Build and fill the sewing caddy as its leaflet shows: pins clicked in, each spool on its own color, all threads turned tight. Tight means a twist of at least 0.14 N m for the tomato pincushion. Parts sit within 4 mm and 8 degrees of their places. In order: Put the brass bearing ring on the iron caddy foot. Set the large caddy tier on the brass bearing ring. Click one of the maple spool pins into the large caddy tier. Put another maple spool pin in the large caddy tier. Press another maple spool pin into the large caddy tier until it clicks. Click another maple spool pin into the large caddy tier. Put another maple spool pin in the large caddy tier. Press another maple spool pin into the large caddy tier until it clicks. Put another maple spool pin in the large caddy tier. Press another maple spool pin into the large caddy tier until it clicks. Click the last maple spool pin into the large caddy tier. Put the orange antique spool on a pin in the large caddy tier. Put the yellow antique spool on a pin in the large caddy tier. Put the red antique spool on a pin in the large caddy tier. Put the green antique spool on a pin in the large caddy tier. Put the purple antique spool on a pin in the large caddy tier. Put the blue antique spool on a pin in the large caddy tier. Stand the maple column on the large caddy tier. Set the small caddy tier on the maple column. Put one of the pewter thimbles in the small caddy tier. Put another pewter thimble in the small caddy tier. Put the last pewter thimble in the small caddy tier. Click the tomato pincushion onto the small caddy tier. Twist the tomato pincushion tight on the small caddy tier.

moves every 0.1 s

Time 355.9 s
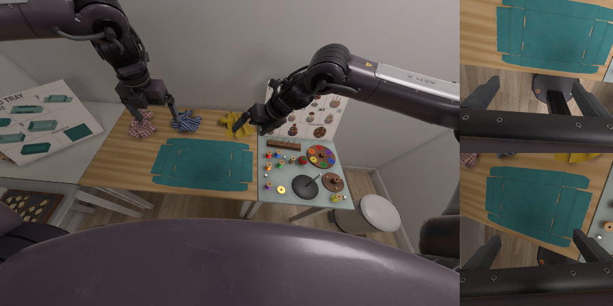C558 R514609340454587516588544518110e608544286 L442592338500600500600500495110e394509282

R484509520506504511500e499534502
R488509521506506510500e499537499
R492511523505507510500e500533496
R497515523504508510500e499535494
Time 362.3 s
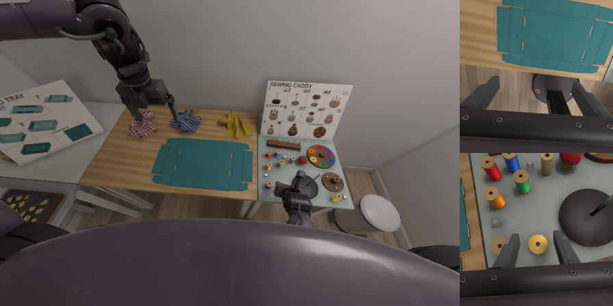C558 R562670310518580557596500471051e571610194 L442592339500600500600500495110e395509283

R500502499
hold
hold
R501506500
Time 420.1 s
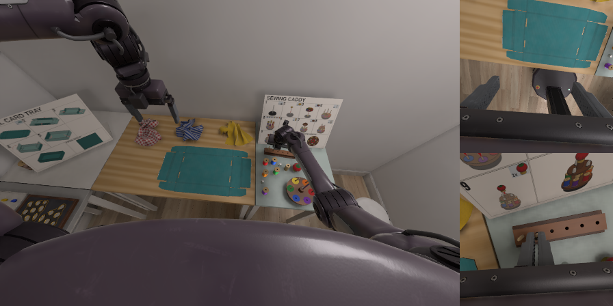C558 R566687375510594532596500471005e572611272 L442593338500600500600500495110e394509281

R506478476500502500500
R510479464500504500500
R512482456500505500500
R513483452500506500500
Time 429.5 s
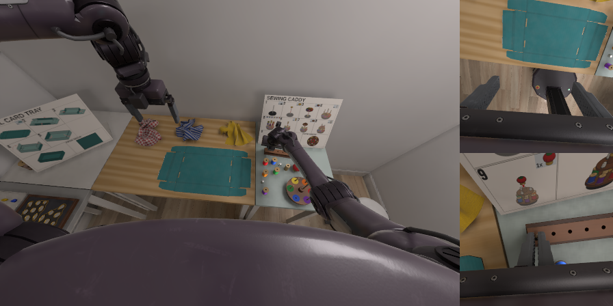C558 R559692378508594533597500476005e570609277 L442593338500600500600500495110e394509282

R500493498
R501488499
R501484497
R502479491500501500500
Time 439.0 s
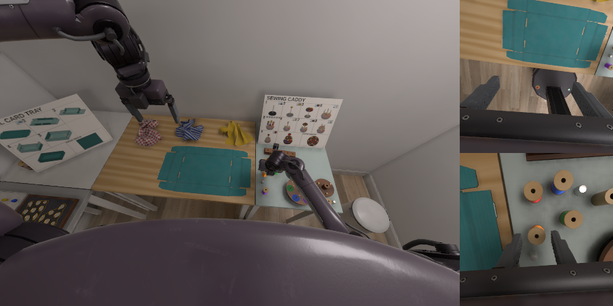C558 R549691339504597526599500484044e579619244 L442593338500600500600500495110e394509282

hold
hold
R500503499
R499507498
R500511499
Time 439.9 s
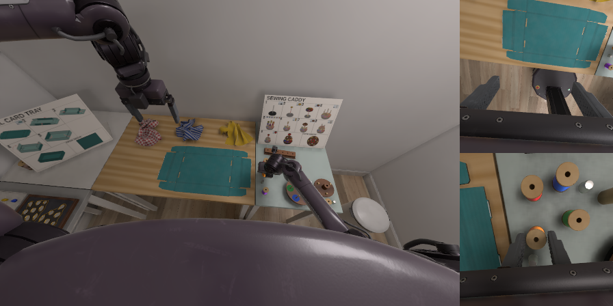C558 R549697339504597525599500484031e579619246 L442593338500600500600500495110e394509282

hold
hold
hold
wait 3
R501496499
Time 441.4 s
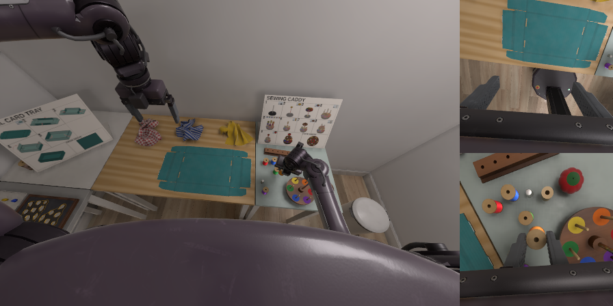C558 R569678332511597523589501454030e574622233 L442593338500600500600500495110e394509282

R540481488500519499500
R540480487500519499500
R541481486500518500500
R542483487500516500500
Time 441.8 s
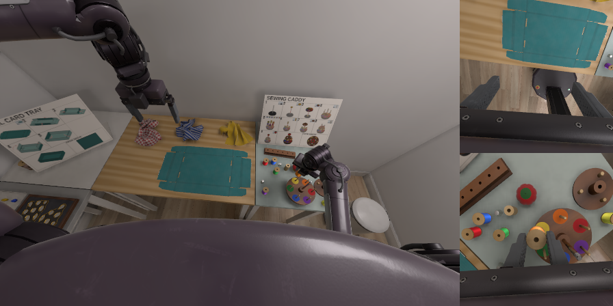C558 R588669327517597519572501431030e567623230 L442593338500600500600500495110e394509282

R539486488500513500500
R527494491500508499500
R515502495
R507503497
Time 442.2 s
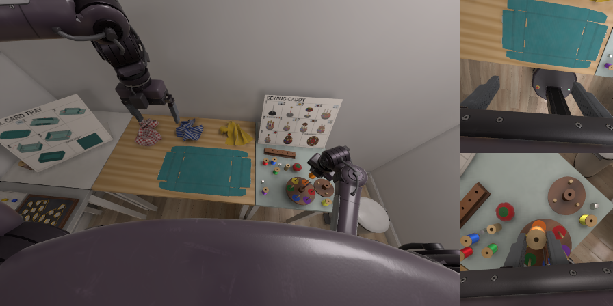C558 R600667323520597516563500422030e565623230 L442593338500600500600500495110e394509282

R502500499500500500500
hold
hold
hold
R500500499
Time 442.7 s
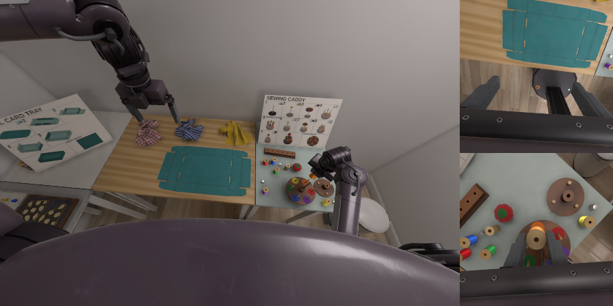C558 R600667323520597516563500422030e566623230 L442593338500600500600500495110e394509282

R500505498
R499514497
R498517497
R499515498
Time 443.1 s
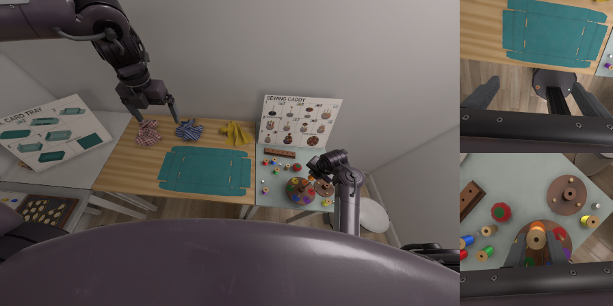C558 R600672322520597516563500422030e569622228 L442593338500600500600500495110e394509282

R500512498
R500510499e510498501
R500507499e509499502
Re504500502
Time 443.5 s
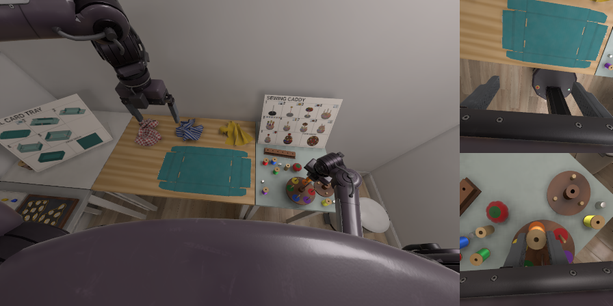C558 R600677322520597516563500422030e573621227 L442592338500600500600500495110e394509282

R500500499
hold
hold
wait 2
R499498499
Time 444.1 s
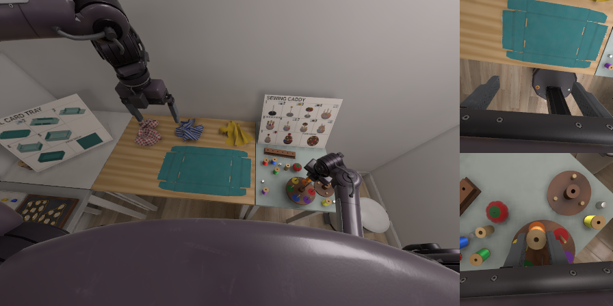C558 R600677322520597516563500422030e573621227 L442592338500600500600500495110e394509282

hold
R499499500
hold
hold
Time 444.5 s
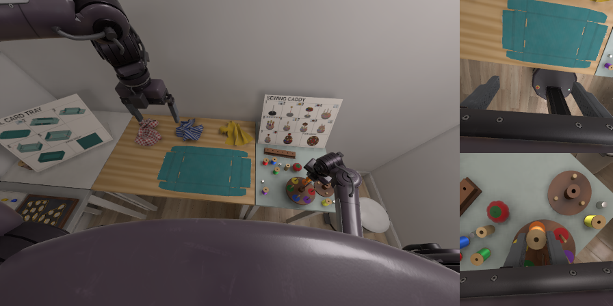C558 R600676323520597516563500422030e573621227 L442592338500600500600500495110e394509282

R500504499
R500509499
R501514499
R501517499
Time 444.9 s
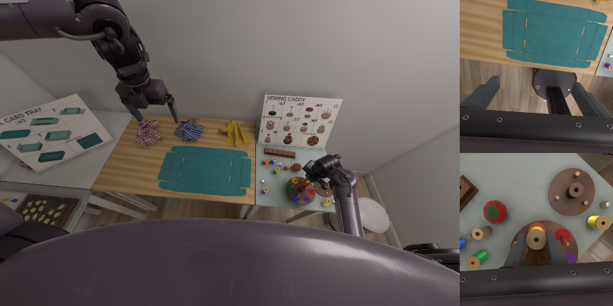C558 R600681323520597516563500422030e575621227 L442592338500600500600500495110e394509282

R500516499
R500512499500500500514
R500507499
R499504499
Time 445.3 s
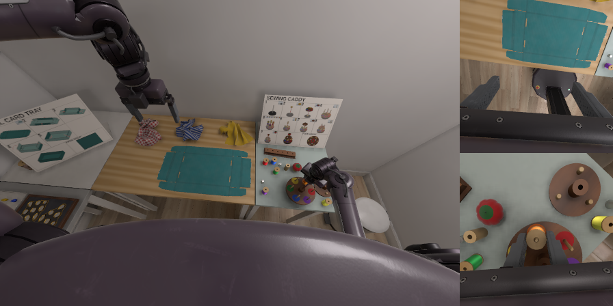C558 R600686323520597516563500422030e578620227 L442592338500600500600500495110e394509282

hold
hold
hold
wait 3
R500492500
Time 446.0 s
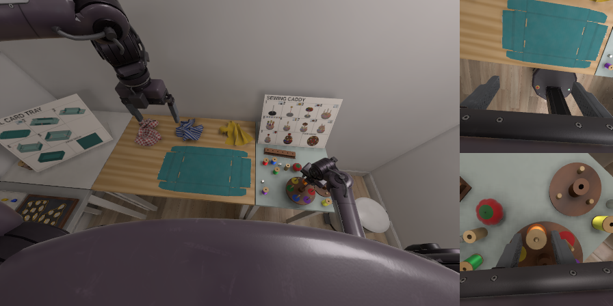C558 R600687323520597516563500422044e579620227 L442592338500600500600500495110e394509282

R501484499
R504478495501501500500
R508477489501502499500
R517486479502503498500
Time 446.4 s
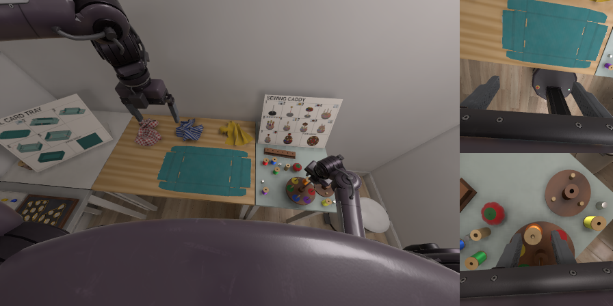C558 R602678321521596517562500421044e574621225 L442592338500600500600500495110e394509282

R526498471502504497500
R531510465503505496500
R532517464503506495500e525481465
R529521466503505496500e524480471
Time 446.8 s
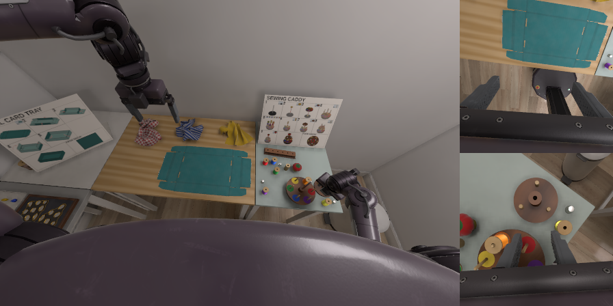C558 R614682307528594519556500417044e580616211 L442592338500600500600500495110e394509282

R524521472502504497500
R516518481501503498500
R508513490
R502506496
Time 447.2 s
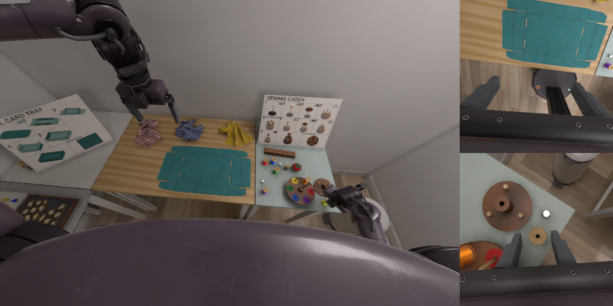C558 R622690298531593519552500415044e585611205 L442593339500600500600500495110e394509283

hold
hold
hold
hold
R500503500
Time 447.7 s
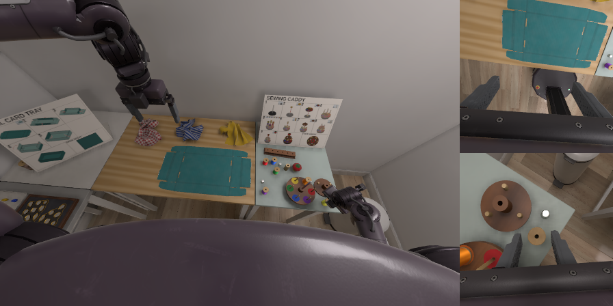C558 R622690298531593519552500415044e585611204 L442593338500600500600500495110e394509282

R501508500
R501512500
R500514500501500500460
R499510499501500500460
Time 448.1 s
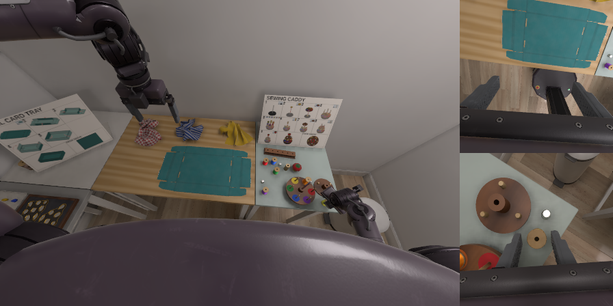C558 R622695298531593520552500415044e586611206 L442593338500600500600500495110e394509282

R499505499500500500460
R499502499500500500460
hold
hold
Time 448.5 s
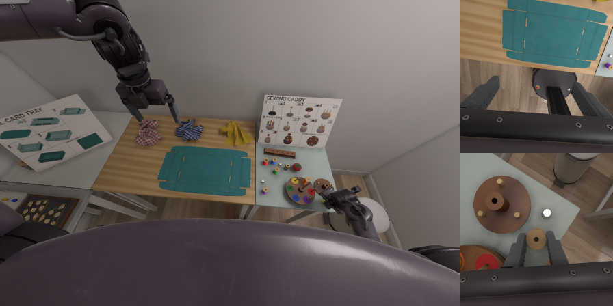C558 R622697298532593520552501415030e586611206 L442593338500600500600500495110e394509282

hold
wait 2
R500496498
R500490499
R498477501500501500500
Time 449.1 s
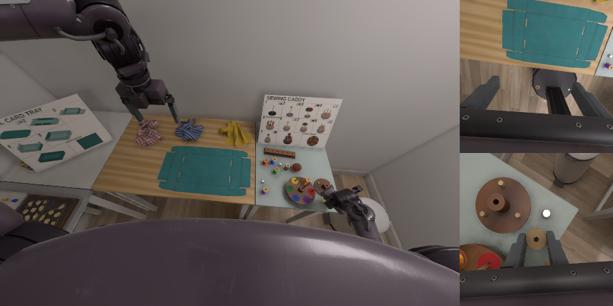C558 R622695298531593520552501415030e586611206 L442593338500600500600500495110e394509282

R496466504500502500500
R491461509500504500500
R486461517500506500500
R480467525500506499500
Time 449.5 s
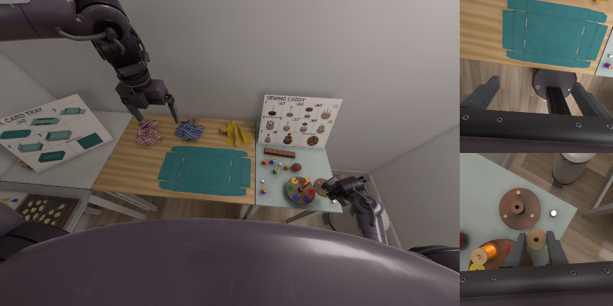C558 R618677304533593518546501411030e580614207 L442593339500600500600500495110e394509283

R475474532500507499500
R472480535500507500500
R468483536500507500500
R464486531500507500500
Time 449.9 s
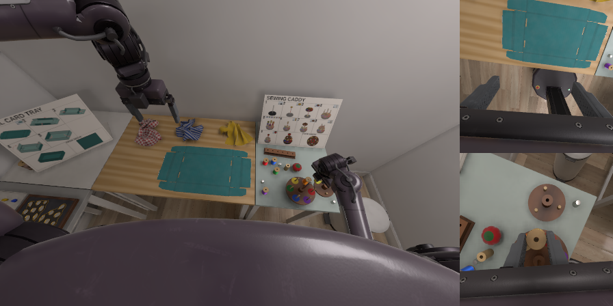C558 R604669320535593514536500407030e580618220 L442593338500600500600500495110e394509282

R462487525500506500500
R462490514500505501500
R466495504501504501500
R476502499501502500500 L500499498
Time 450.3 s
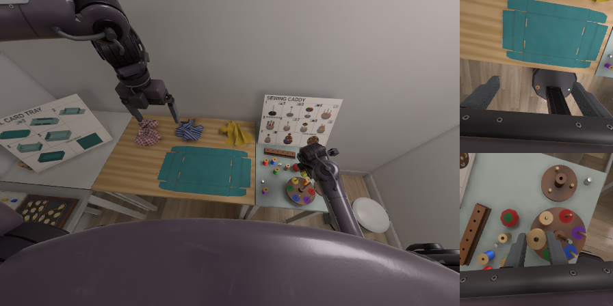C558 R589666325536593511529501404030e582619229 L442593338500600500600500495110e394509282

R489507498
R497506499
hold
R500500500
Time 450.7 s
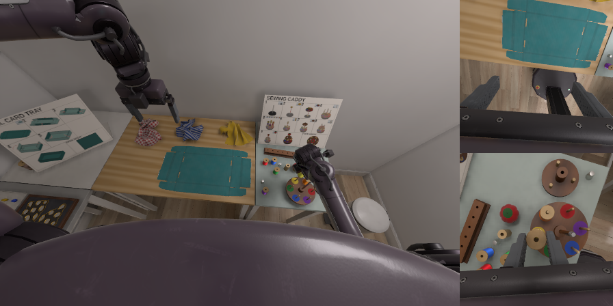C558 R587668325536593511529500404030e582619230 L442593338500600500600500495110e394509282

hold
R500500498
R500507497
R501514497
R501514497
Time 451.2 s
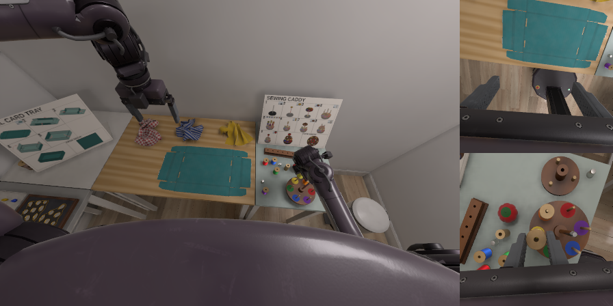C558 R587670325536593511529500404030e584618229 L442593338500600500600500495110e394509282

R500511498
R500510499
R500509499
hold
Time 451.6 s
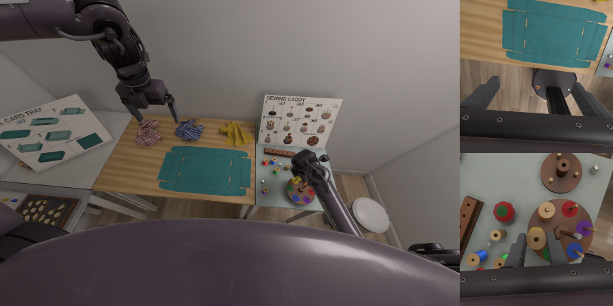C558 R587676324536593511529500404030e585618230 L442593338500600500600500495110e394509282

R500501499
hold
hold
R500503499
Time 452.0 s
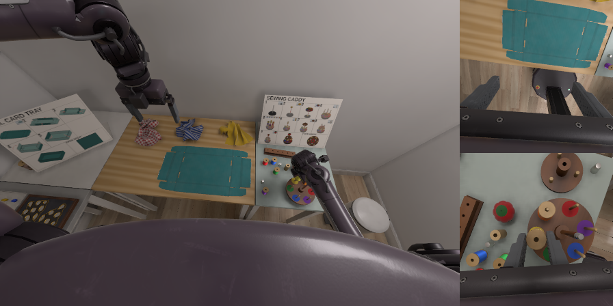C558 R587677324536593511529501404030e585618230 L442593338500600500600500495110e394509282

R500509500
R500514501
R499517501500500500500
R499516500
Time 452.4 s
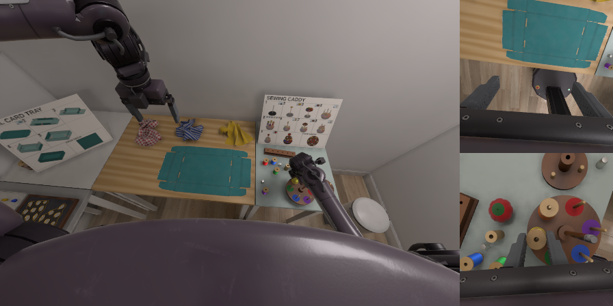C558 R587684325536593511529500404030e585617231 L442593338500600500600500495110e394509282

R499512500500500500514
R500507500
R500503499
R500501499
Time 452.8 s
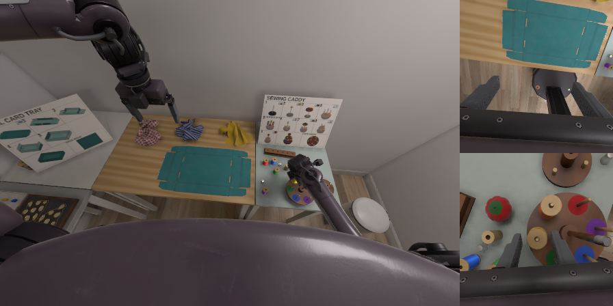C558 R587687325536593511529500404044e586617232 L442593338500600500600500495110e394509282

hold
hold
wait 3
R500493498
R499486499
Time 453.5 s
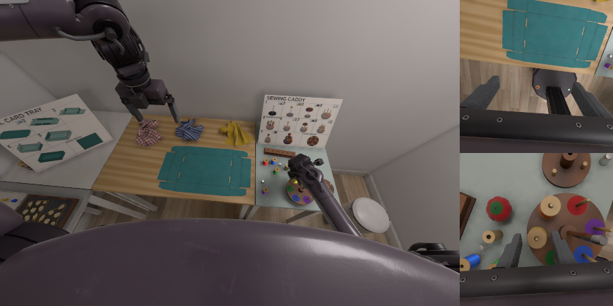C558 R587685325536593511529500404044e586617232 L442593338500600500600500495110e394509282

R494482505500498500500
R487481511500495500500
R476488521500490500500
R467499528500486500500
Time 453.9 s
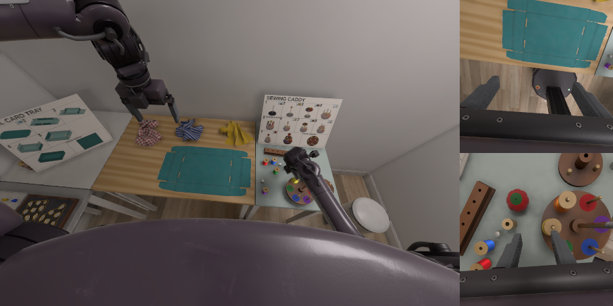C558 R579679333534593515539500408044e584618236 L442592338500600500600500495110e394509282

R464505532500484500500e495499535
R464508532500483500500e494497536
R464510531500482501500e491496534
R465511530500483501500e489496533
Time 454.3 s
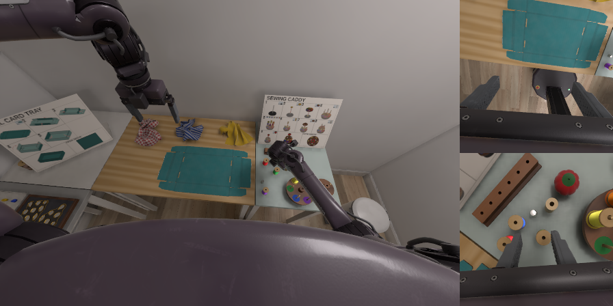C558 R563683347529593523562499422044e582617250 L442593338500600500600500495110e394509282

R467513528501485500500
R471514524501488500500
R482512516500493501500
R491510507500497501500
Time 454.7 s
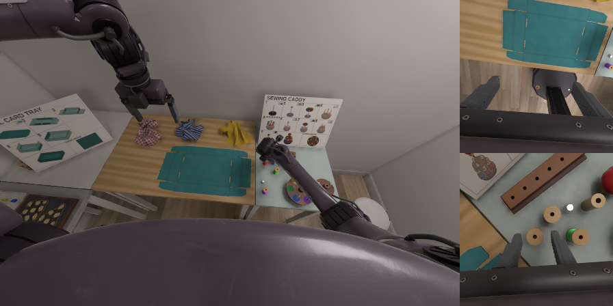C558 R553689356526593527573500432044e577615262 L442592338500600500600500495110e395509281

R497506501
R500501499
hold
hold
hold
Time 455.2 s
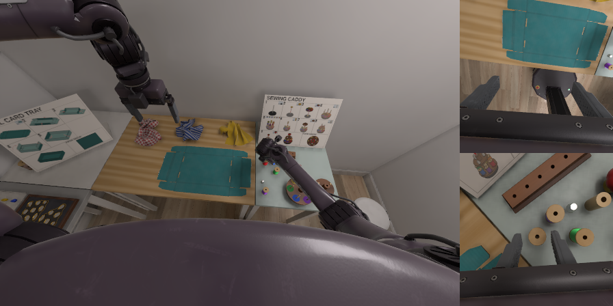C558 R552690357525593527573500432044e576614263 L442592338500600500600500495110e394509282

hold
R501500498
hold
hold
hold
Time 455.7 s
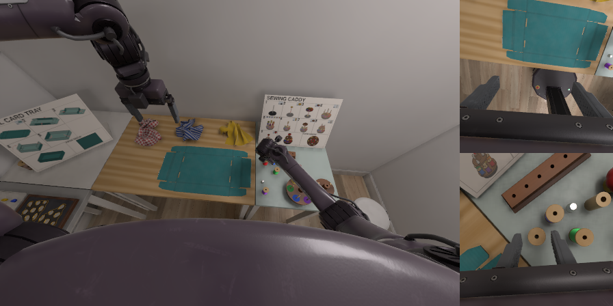C558 R552690357525593527573500432044e576615263 L442592338500600500600500495110e394509282

R501503499
R501507499
R501511499
R500513500501500500460
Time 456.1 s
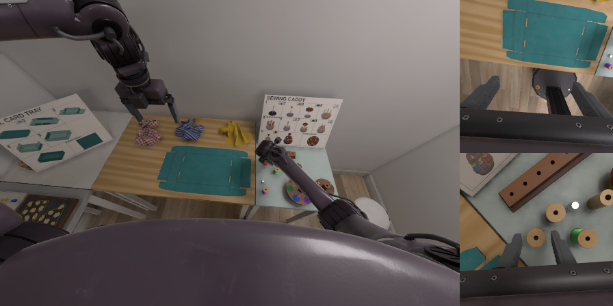C558 R552695356525593527573500432044e575614264 L442592338500600500600500495110e394509282

R500510499500500500460
R501505499500500500460
hold
R500500499500500500469
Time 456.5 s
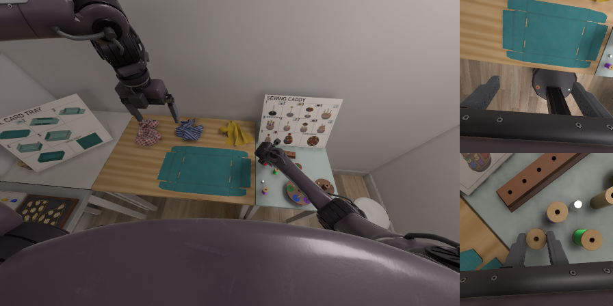C558 R552697357526593527573500432030e575614265 L442592338500600500600500495110e394509282

hold
hold
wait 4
R501495499
R501489498
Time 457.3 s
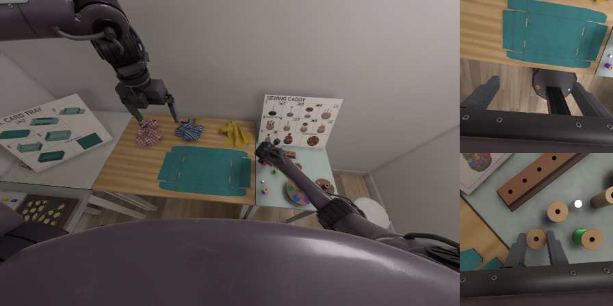C558 R552696357525593527573500432030e575614265 L442592338500600500600500495110e394509282

R503477498500498500500
R506466496500496500500
R512462492500495500500
R519464487500493500500
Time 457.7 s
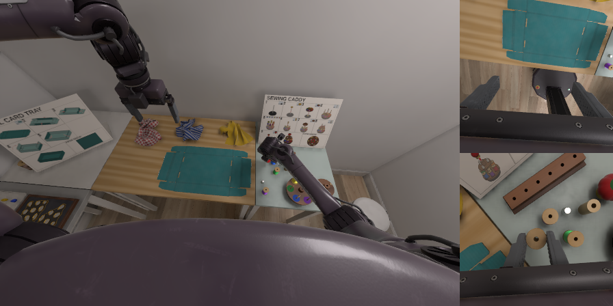C558 R555683355524593529577500436030e579615259 L442592338500600500600500495110e394509281

R528471482500491500500
R534479478500491500500
R539485475500490500500e516500470
R543489473500488500500
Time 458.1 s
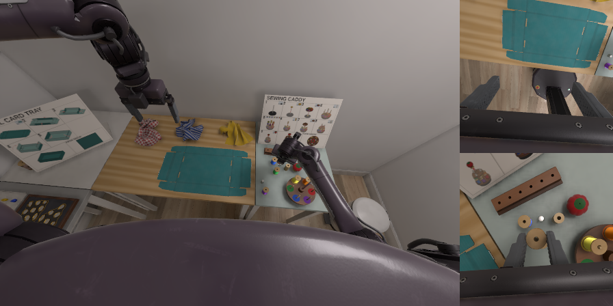C558 R569673346519593532585500448030e586617245 L442592338500600500600500495110e394509282

R543491473500488500500
R542492472500488500500
R542491471500488500500
R541490469500488500500
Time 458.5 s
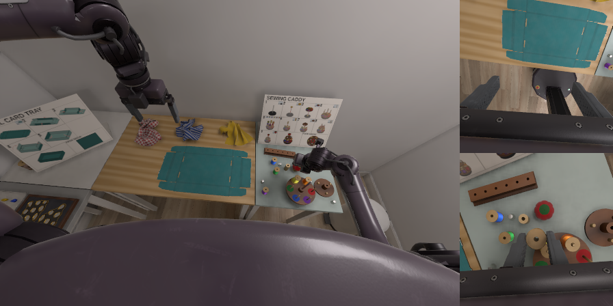C558 R588669334513593536594501465030e591614230 L442592338500600500600500495110e394509282

R538490466500489500500
R534491462499490499500
R525495460499491499500
R515499462500493500500
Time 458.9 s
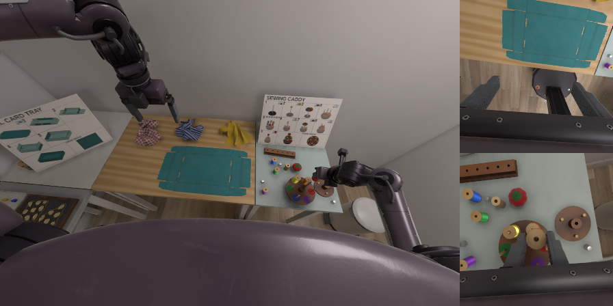C558 R602666317507593537598500481030e598607215 L442592338500600500600500495110e394509282

R508504474
R503507488
R501506496
hold
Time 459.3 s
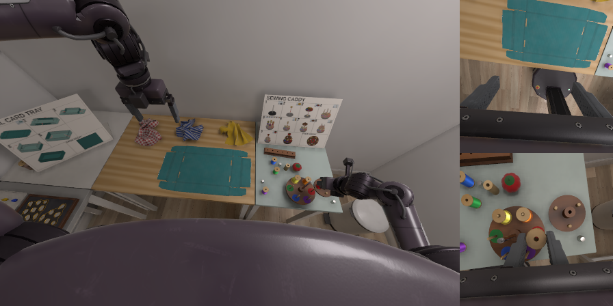C558 R604668311506593537599500484030e598605208 L442592339500600500600500495110e394509283

hold
hold
hold
hold
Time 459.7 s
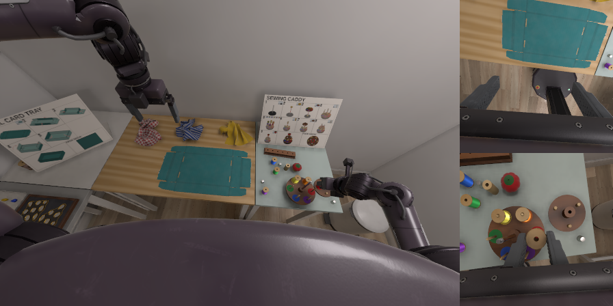C558 R604668310506593537599500484030e598604208 L442592338500600500600500495110e394509282

R498499499
hold
hold
hold
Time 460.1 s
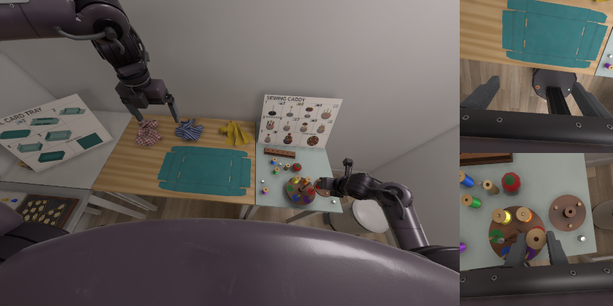C558 R604668310506593537599500484030e598605208 L442592338500600500600500495110e394509282

R499506500
R499513500
R499514499500499500500
R499511499
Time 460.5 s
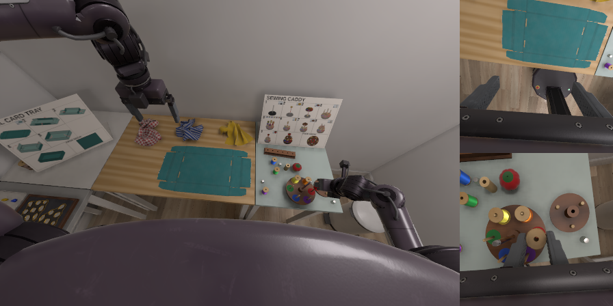C558 R604673311506593537599500484030e597605208 L442592338500600500600500495110e394509282

R499510499
R499509499
R500505499
hold
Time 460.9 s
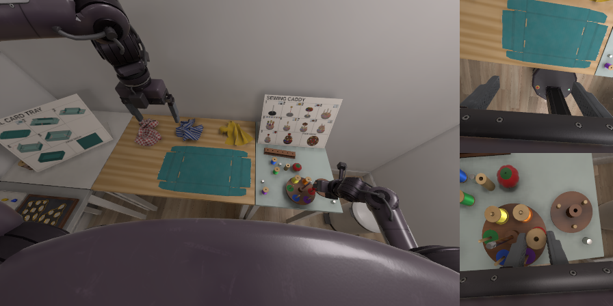C558 R604677311506593537599500484030e597605208 L442592338500600500600500495110e394509282

hold
hold
R499503499
R500508498
R500514498
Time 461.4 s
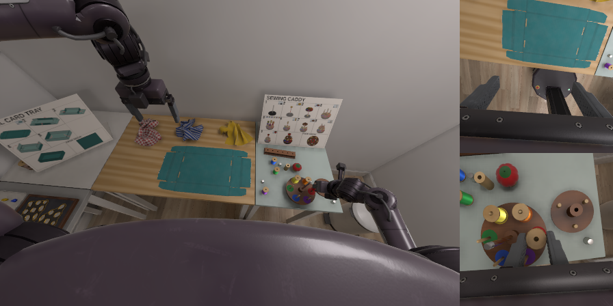C558 R604678311506593537599500484030e596605208 L442592338500600500600500495110e394509282

R500517499
R500516499
R500512498500500500514
R499507498
